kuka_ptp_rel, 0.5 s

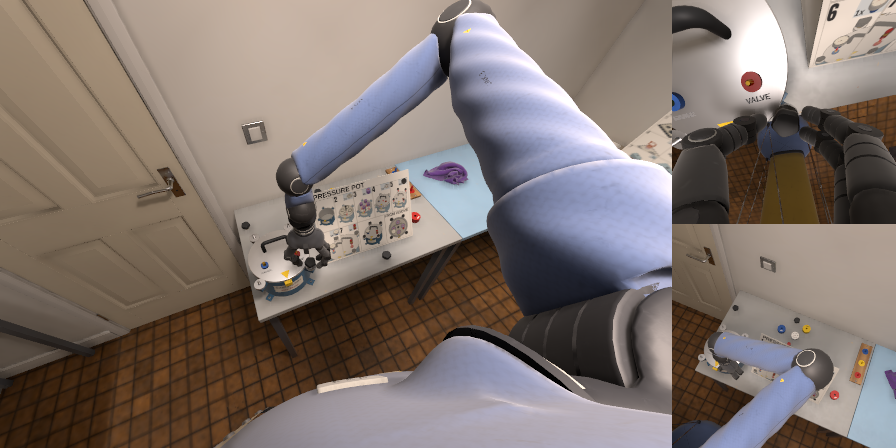R joints 99 25 -127 121 -57 -9 -77, 578 -86 166, 0 0 -100, -22 -98 -1, 44, tips 0 -34 176, 15 32 177, -15 32 178. Torso joints 873. Base. Head -19 50. Camera 130 -30 904, 60 -21 -77, -33 -95 0

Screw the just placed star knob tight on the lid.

PTP_REL {A1 2.10, A2 -1.40, A3 -2.89, A4 0.20, A5 2.97, A6 1.04, A7 -38.62}
GRIP(23.9)
SET_thumb({thumb_x 0.0, thumb_y 13.5, thumb_z -1.9})
SET_index({index_x 0.0, index_y -11.3, index_z -0.8})
SET_middle({middle_x 0.0, middle_y -13.6, middle_z -1.8})
